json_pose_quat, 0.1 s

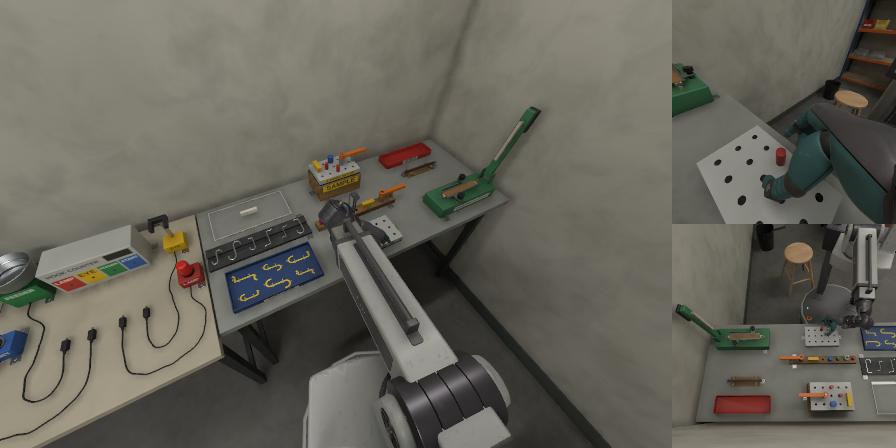R 557 -13 61, 43 -38 -82, -66 -75 1, 40, tips 15 7 122, 15 88 122, 7 36 86, -8 31 78, -18 32 70. Base. Camera 30 168 784, 63 -3 -78, -5 -100 0
{"arm": {"position": [0.557, -0.013, 0.061], "rotation": [0.109, 0.894, -0.333, 0.281], "gripper": 0.040, "thumb": [0.015, 0.007, 0.122], "index": [0.015, 0.088, 0.122], "middle": [0.007, 0.036, 0.086], "ring": [-0.008, 0.031, 0.078], "little": [-0.018, 0.032, 0.070]}, "base": [0.000, 0.000, 0.000]}

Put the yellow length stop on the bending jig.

{"arm": {"position": [0.566, -0.013, 0.077], "rotation": [0.103, 0.900, -0.313, 0.284], "index": [0.015, 0.088, 0.123], "middle": [0.006, 0.036, 0.086], "ring": [-0.008, 0.031, 0.077], "little": [-0.018, 0.033, 0.071]}}
